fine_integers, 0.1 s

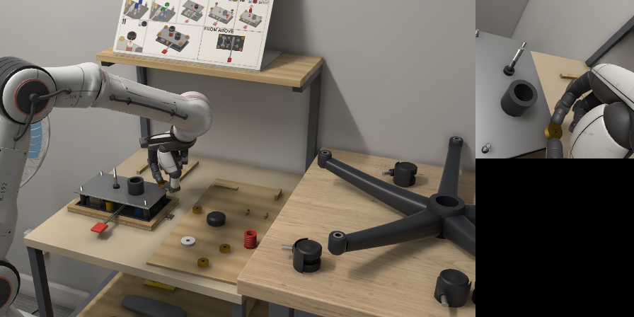R 617 -45 58, 2 4 -100, 59 80 5, 8, tips 20 45 154, 28 85 157, 9 63 98, -14 58 88, -31 57 79. Base. Camera -494 -786 785, 81 39 -44, 43 -90 1
61748,-4453,5795,9781,29732,690,791,2027,4481,15447,2825,8456,15665,918,6350,9833,-1392,5849,8799,-3088,5689,7940,0,0,0

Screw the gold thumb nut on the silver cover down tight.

61727,-4420,5794,9789,29729,705,0,2606,5034,15241,2615,7893,15468,916,6349,9845,-1396,5846,8817,-3049,5693,7942,1,-12,1
